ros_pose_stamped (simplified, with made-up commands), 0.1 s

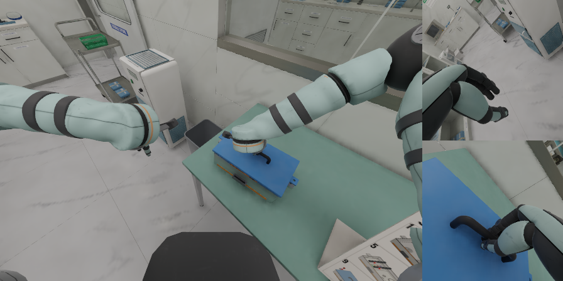R 442 -170 129, -1 -7 -100, 64 -77 4, 0, tips 13 34 105, 18 42 105, 4 42 103. L 387 205 226, 0 0 -100, -64 -76 0, 24, tips 12 -21 105, 18 -57 105, 4 -57 105. Base. Head 0 44. Camera 142 0 580, 62 0 -78, 0 -100 0
right_pose: {position: {x: 0.4424, y: -0.1703, z: 0.1294}, orientation: {x: 0.940, y: 0.340, z: -0.018, w: 0.028}}
right_gripper: {position: 0.0000}
right_thumb: {thumb_x: 0.0131, thumb_y: 0.0338, thumb_z: 0.1046}
right_index: {index_x: 0.0181, index_y: 0.0425, index_z: 0.1054}
right_middle: {middle_x: 0.0041, middle_y: 0.0415, middle_z: 0.1027}
left_pose: {position: {x: 0.3869, y: 0.2046, z: 0.2263}, orientation: {x: 0.939, y: -0.343, z: -0.002, w: 0.001}}
left_gripper: {position: 0.0235}
left_thumb: {thumb_x: 0.0122, thumb_y: -0.0213, thumb_z: 0.1049}
left_index: {index_x: 0.0180, index_y: -0.0574, index_z: 0.1050}
left_middle: {middle_x: 0.0036, middle_y: -0.0574, middle_z: 0.1051}
base: {forward: 0.0000, left: 0.0000, turn_left: 0.000}
head: {pan: 0.001, tilt: 0.769}

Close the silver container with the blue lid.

right_pose: {position: {x: 0.4424, y: -0.1701, z: 0.1308}, orientation: {x: 0.940, y: 0.340, z: -0.018, w: 0.028}}
right_thumb: {thumb_x: 0.0162, thumb_y: 0.0453, thumb_z: 0.1008}
right_index: {index_x: 0.0168, index_y: 0.0335, index_z: 0.1017}
right_middle: {middle_x: 0.0041, middle_y: 0.0398, middle_z: 0.1015}
left_pose: {position: {x: 0.3866, y: 0.2048, z: 0.2263}, orientation: {x: 0.939, y: -0.343, z: -0.002, w: 0.001}}
left_gripper: {position: 0.0231}
left_thumb: {thumb_x: 0.0123, thumb_y: -0.0214, thumb_z: 0.1049}
left_index: {index_x: 0.0179, index_y: -0.0575, index_z: 0.1050}
left_middle: {middle_x: 0.0036, middle_y: -0.0574, middle_z: 0.1053}
base: {forward: 0.0001, left: 0.0000, turn_left: 0.000}
